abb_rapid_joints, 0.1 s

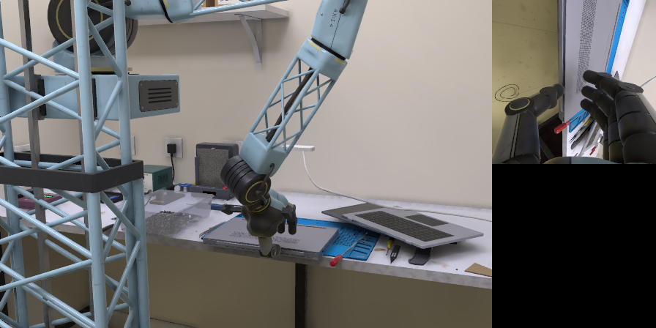R joints 75 75 8 137 -47 -58 -40, 395 -257 54, 74 1 -67, 67 1 74, 30, tips 0 -30 176, 30 24 178, 0 24 178, -30 24 178. Torso joints 672. Camera -780 -683 458, 90 39 -17, 40 -92 -1
MoveAbsJ [74.9,75.1,8.3,136.9,-46.7,-57.6,-39.8], vmax, fine, tool0;
g_MoveTo 30.5;
Set_thumb [0.0,-29.9,175.7];
Set_index [30.3,23.9,177.7];
Set_middle [0.0,23.9,177.7];
Set_ring [-30.3,24.4,178.0];
Set_torso [672.4];

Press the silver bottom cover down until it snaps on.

MoveAbsJ [72.5,72.2,9.2,138.6,-41.0,-54.8,-40.0], vmax, fine, tool0;
g_MoveTo 28.2;
Set_thumb [0.0,-27.0,175.7];
Set_index [30.3,24.2,177.7];
Set_middle [0.0,23.3,177.7];
Set_ring [-30.3,23.8,178.0];
